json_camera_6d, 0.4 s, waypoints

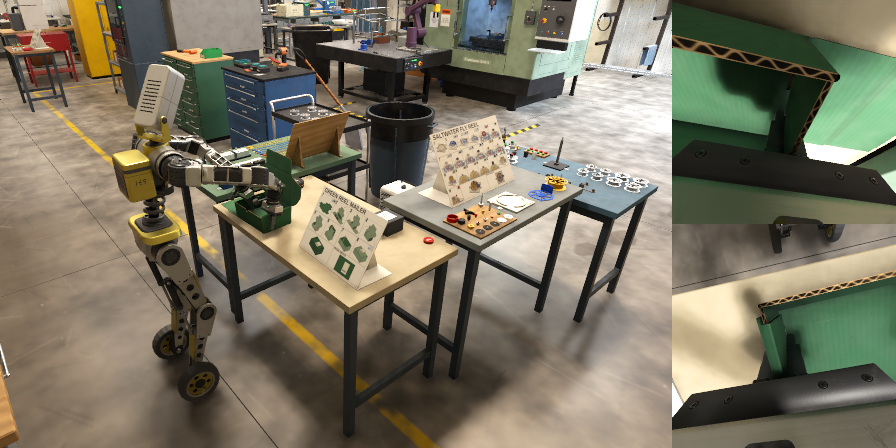R -315 12 2255, -13 92 37, -66 -36 66, 9. L -438 -88 2434, 25 73 64, -65 -37 67, 3. Base. Camera 1120, 0 -88 -48
{"right": {"position": [-0.315, 0.012, 2.255], "rotation": [-0.736, 0.162, -0.657, -0.665, -0.356, 0.657], "gripper": 0.009}, "left": {"position": [-0.438, -0.088, 2.434], "rotation": [-0.722, 0.580, -0.377, -0.645, -0.368, 0.670], "gripper": 0.003}, "base": [0.000, 0.000, 0.000]}

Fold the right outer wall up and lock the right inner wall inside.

{"right": {"position": [-0.318, 0.013, 2.256], "rotation": [-0.725, 0.131, -0.676, -0.670, -0.357, 0.650], "gripper": 0.000}, "left": {"position": [-0.438, -0.086, 2.435], "rotation": [-0.719, 0.589, -0.369, -0.645, -0.369, 0.669], "gripper": 0.014}, "base": [0.000, 0.000, 0.000]}
